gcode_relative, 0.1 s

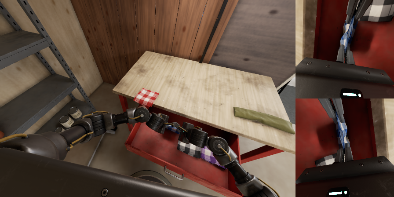R 471 -129 758, 52 27 -81, 85 -18 49, 5. L 489 -47 760, 40 -37 -84, -85 18 -49, 4. Base. Camera 126 14 1458, 63 12 -77, 18 -98 0

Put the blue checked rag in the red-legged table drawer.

T1 G91 G1 X-5.7 Y1.5 Z-6.9 A0.3 B1.6 C0.1 S2.7
T2 G91 G1 X-5.6 Y1.6 Z-7.1 A0.3 B1.2 C-0.1 S2.5
